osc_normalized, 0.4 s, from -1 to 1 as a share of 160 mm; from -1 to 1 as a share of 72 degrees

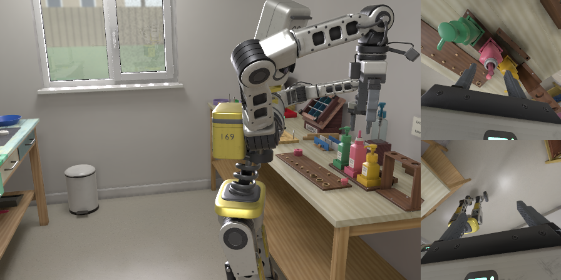R 302 -354 1331, 0 0 -100, 0 -100 0, 110. L 449 455 1074, 0 0 -100, 80 -61 0, 62. Base. Camera 105 -1325 1534, -18 94 -28, 98 18 -1

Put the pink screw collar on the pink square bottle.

[0.000, 0.000, 0.000, 0.000, 0.000, 0.000, -1.00, -0.185, 0.182, 0.235, 0.001, 0.000, 0.201, -0.12, 0.000, 0.000, 0.000]
